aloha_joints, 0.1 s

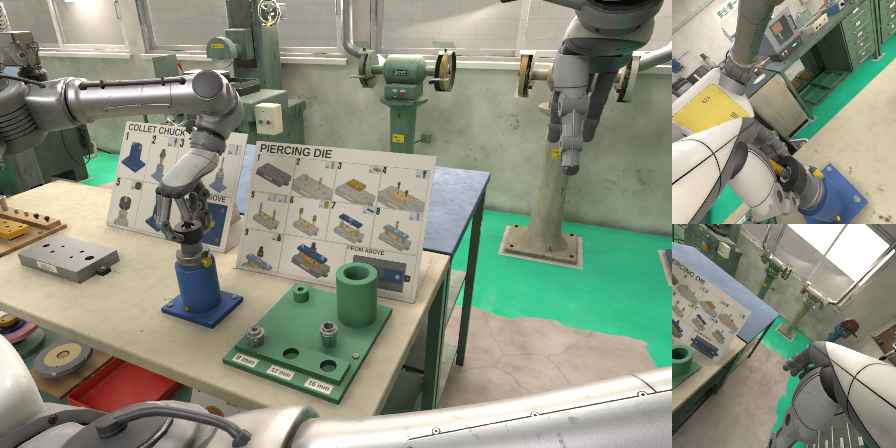R joints 81 92 -35 86 -88 96 -164, 545 -440 1250, 0 0 -100, 100 0 0, 104, tips 9 -10 133, 25 112 135, 7 113 135, -11 113 131. L joints 101 48 -80 89 139 -112 -123, 564 155 1031, -1 -2 -100, 98 -17 0, 43, tips 14 -20 134, 26 -79 135, 6 -79 135, -11 -47 60. Torso joints 624. Base. Camera -2 -413 1400, 81 38 -44, 41 -91 -3
[1.767, 0.840, -1.395, 1.545, 2.428, -1.958, -2.145, 0.41, 0.014, -0.020, 0.134, 0.026, -0.079, 0.135, 0.006, -0.079, 0.135, -0.011, -0.047, 0.060, 1.405, 1.611, -0.606, 1.496, -1.535, 1.679, -2.855, 1.00, 0.009, -0.010, 0.133, 0.025, 0.112, 0.135, 0.007, 0.113, 0.135, -0.011, 0.113, 0.131, 0.624, 0.000, 0.000, 0.000]

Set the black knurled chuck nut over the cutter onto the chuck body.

[1.879, 0.790, -1.550, 1.609, 2.346, -1.988, -2.507, 0.27, 0.014, -0.048, 0.127, 0.024, -0.065, 0.132, 0.007, -0.066, 0.131, -0.011, -0.046, 0.060, 1.402, 1.612, -0.606, 1.498, -1.534, 1.676, -2.854, 1.00, 0.009, -0.010, 0.133, 0.025, 0.112, 0.135, 0.007, 0.113, 0.135, -0.011, 0.113, 0.131, 0.625, 0.000, 0.000, 0.000]
